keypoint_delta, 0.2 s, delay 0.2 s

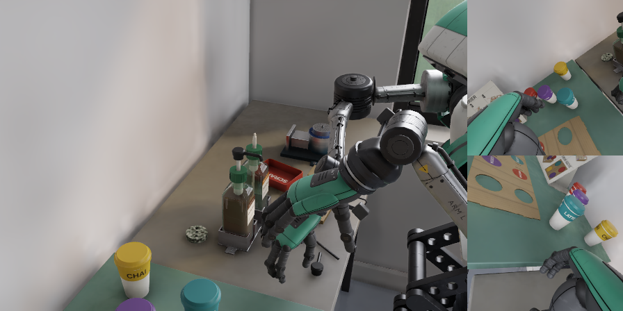R 123 764 831, 0 100 0, -85 0 -53, 54, tips 15 12 124, 24 81 126, 6 81 125, -10 40 66, -21 39 60. L 113 502 612, 0 100 0, 96 0 -29, 96, tips 15 12 123, 21 -106 124, 4 -106 125, -13 -107 122, -28 -104 102. Base. Camera 818, 0 51 86, 100 0 0

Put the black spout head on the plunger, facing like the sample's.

R537492527507499496490499509t500500500i500500500r500500499l500500500 L500500500 B500500500
